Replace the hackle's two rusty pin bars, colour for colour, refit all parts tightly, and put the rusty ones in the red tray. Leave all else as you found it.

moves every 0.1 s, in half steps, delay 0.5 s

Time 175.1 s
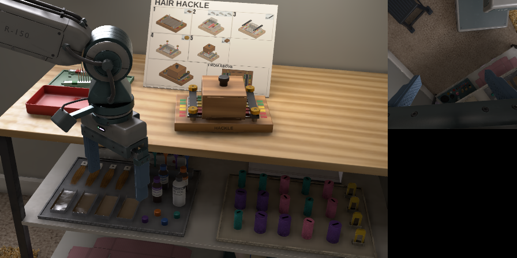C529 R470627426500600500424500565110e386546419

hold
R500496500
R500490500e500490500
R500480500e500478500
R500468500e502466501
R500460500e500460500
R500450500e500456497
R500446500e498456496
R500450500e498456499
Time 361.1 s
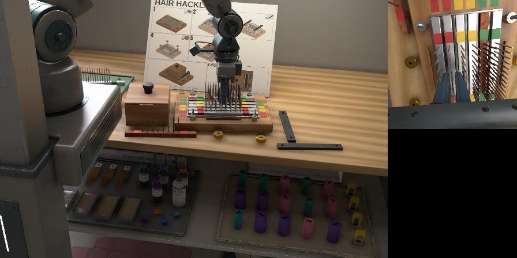C529 R527662577501600499498501600009e477532563

R437462561
R427490575
R441504560
R467508532
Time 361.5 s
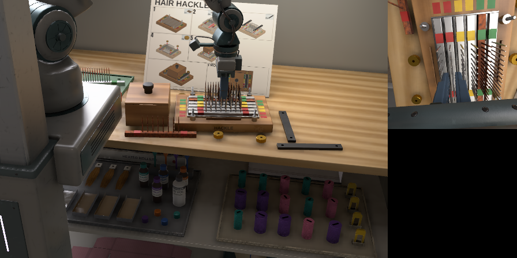C529 R526656577501600500498501600009e474529562

R486504512
hold
hold
hold
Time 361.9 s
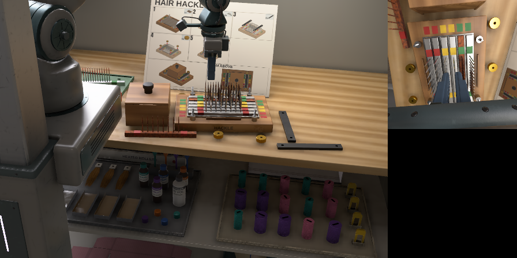C529 R514648590501600499498501600009e460523566

R521500501
R544502500
R568506501
R576512500500502500500
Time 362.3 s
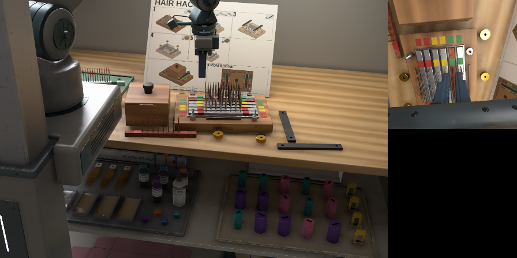C529 R511648592501600499498501600009e459523567

R557526501
R528542499
R507546501
R500542500
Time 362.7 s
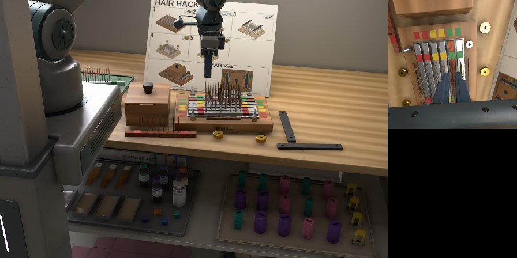C529 R517649592501600499498501600009e462525567

R500532500
R500524500
hold
R500504500
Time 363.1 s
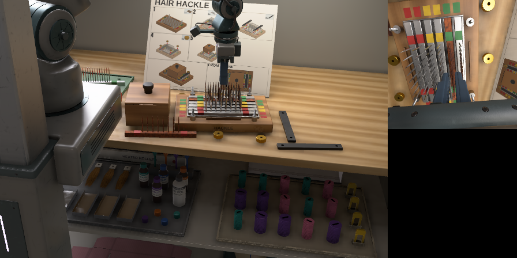C529 R527655592500600499499501600009e470533569

hold
R499500499500500500491
hold
hold
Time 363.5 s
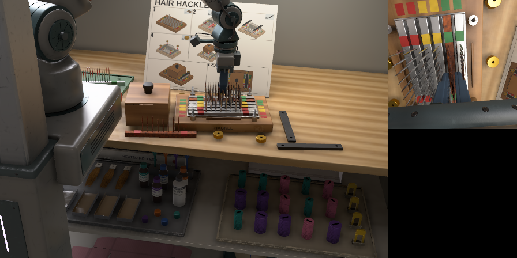C529 R527662593501600499499501600009e472537570

hold
hold
hold
R500482500
R500464500
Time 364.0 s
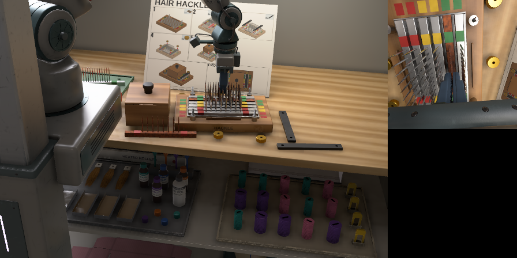C529 R527662592501600499499501600002e472537570

R500444500
R500430500
R500410500
R493400502
R466420512
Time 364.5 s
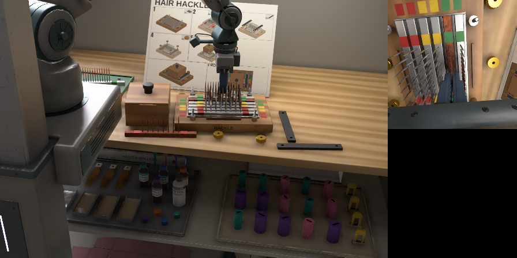C529 R527660592501600499499501600002e471535570

R434454526
R406482538
R390494545
R381498548
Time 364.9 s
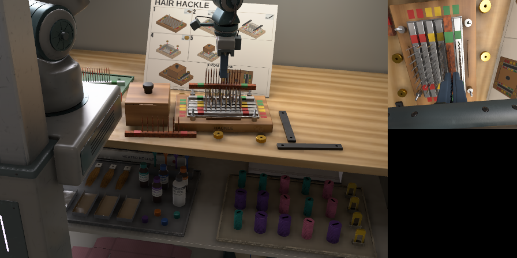C529 R527646593501600499499501600002e467528567

R380500546
R380500546
R381500545
R381498548
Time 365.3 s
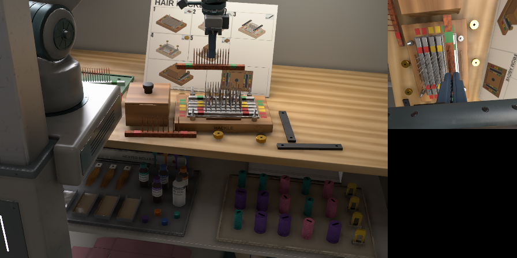C529 R515635597501600499499501600002e456519565

R381498548e425498510
R383500546e427502508
R383500546
R383502549
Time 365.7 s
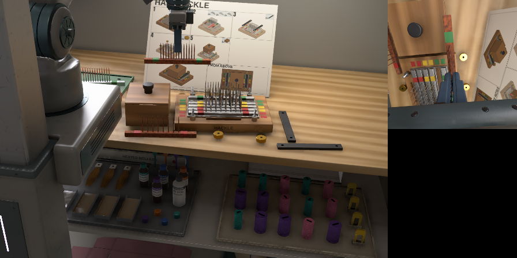C529 R487635608501600500499500600002e437515566

R387506553
R400518568
R421532585
R449548598
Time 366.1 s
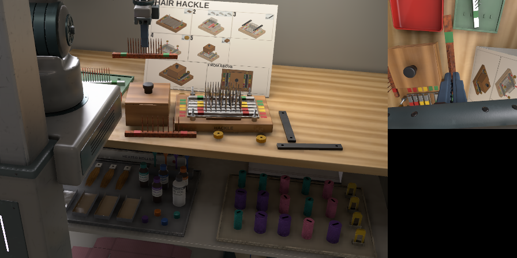C529 R462635618501600500500500600002e422515568

R472560606
R488564609
R492566611
R495566608501500501500
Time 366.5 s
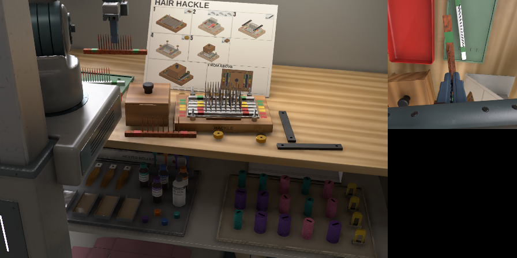C529 R442636629501600500499500600002e413518571

R495568599
R497566571
R500562538
R505544515
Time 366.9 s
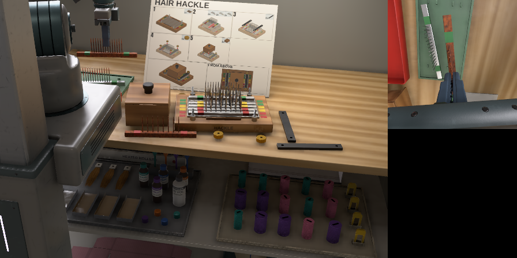C529 R434650653501600499499501600002e410543588

R504526504
R501510501
hold
hold
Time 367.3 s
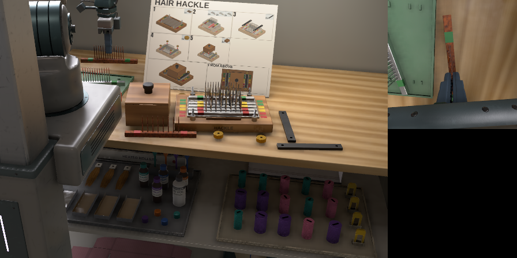C529 R432664671501600499499501600002e414565596

hold
R501500499
R501500499500500500518
hold
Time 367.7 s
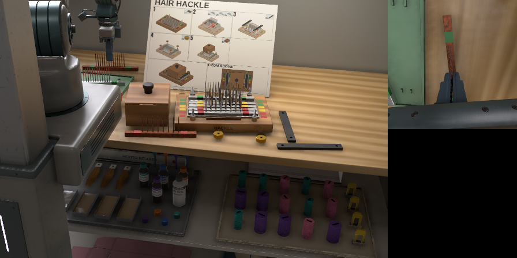C529 R432669672501600500499500600002e415568597

hold
R500500500
R500496500
R500478500
R498456496
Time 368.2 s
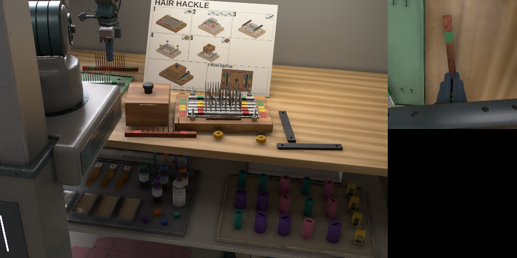C529 R432669672501600500499500600016e415568597

R489438473500498500500
R477434443499496499500
R464446409499496499500
R457466385500496500508
R452478373500496500500
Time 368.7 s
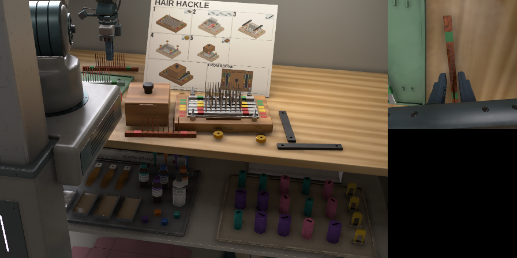C529 R432665672501600500499500600020e414564596

R454482377499496499500
R463486402497496500500
R477492434
R489498468
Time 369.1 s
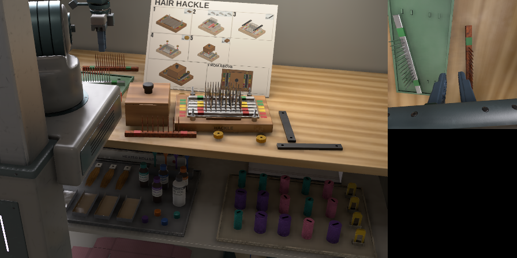C529 R426654655501600500496500600020e407542587

hold
R499500499
hold
hold
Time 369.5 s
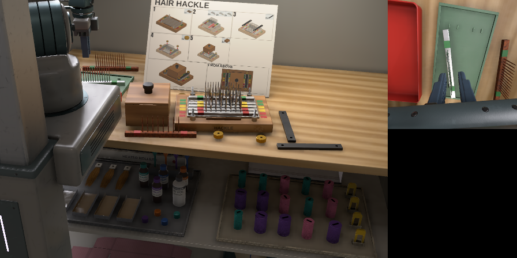C529 R418651634501600500494500600028e402528576

hold
R510512504
R520526508
R530544512
R530556512
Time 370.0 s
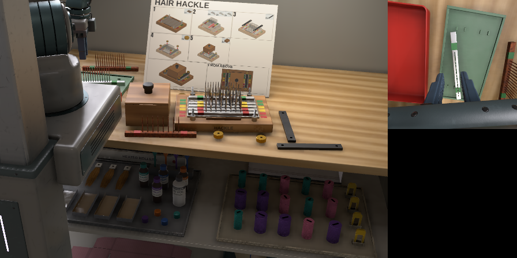C529 R418651633501600499494501600028e402527576

R523558508
R510550504
R503534503501498499500
R501520501
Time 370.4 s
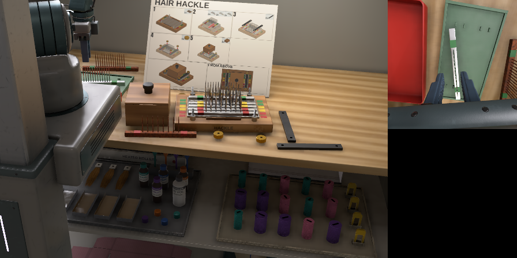C529 R421656634501600499494501600028e404531579

R501508499
R501502499
hold
R500500500501500501472
